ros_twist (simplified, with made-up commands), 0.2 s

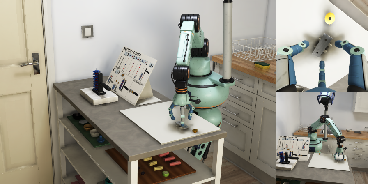R 397 425 913, -7 0 -100, 100 -1 -7, 79, tips 0 -48 147, 41 24 147, -41 24 146. Base. Camera 1498 1942 1717, -46 -82 -33, -88 48 1

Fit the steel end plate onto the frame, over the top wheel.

twist: {linear: {x: -0.003, y: 0.000, z: 0.001}, angular: {x: 0.00, y: 0.00, z: 0.00}}
gripper: {position: 0.079}
thumb: {thumb_x: 0.000, thumb_y: 0.000, thumb_z: 0.000}
index: {index_x: 0.000, index_y: 0.000, index_z: 0.000}
middle: {middle_x: 0.000, middle_y: 0.000, middle_z: 0.000}
cmd_vel: {linear: {x: 0.000, y: 0.000}, angular: {z: 0.00}}
